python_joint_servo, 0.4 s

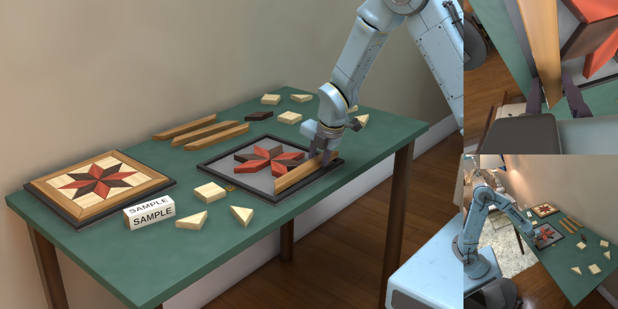R joints 0 30 -6 123 4 18 -107, 518 -37 46, 21 -3 -98, 98 1 21, 30. Torso joints 462. Base. Camera -182 957 659, 65 -62 -44, -70 -71 -4
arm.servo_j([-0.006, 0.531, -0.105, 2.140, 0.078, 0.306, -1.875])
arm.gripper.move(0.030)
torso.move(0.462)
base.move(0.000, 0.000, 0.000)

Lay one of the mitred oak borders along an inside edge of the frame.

arm.servo_j([0.004, 0.548, -0.094, 2.139, 0.086, 0.286, -1.873])
arm.gripper.move(0.022)
